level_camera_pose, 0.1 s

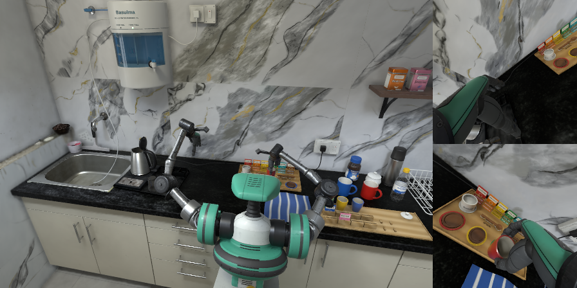R 337 874 1375, 0 100 -1, 21 1 98, 46, tips 15 15 124, 24 75 125, 6 77 125, -10 42 56, -22 42 51. L -123 702 1338, 0 100 0, -20 0 -98, 96, tips 15 12 123, 21 -106 124, 4 -106 125, -13 -107 122, -28 -104 102. Base. Camera 1010, 0 45 89, 100 1 0
R584719594500600499521501598046t500500500i500500500m500500500r500500500l500500500 L469675585500600500480500402096t500500500i500500500m500500500r500500500l500500500 B500500500

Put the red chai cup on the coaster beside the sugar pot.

R571720600500600500521500598031t500511499i500495500m500494499r500499500l501499500 L469676584
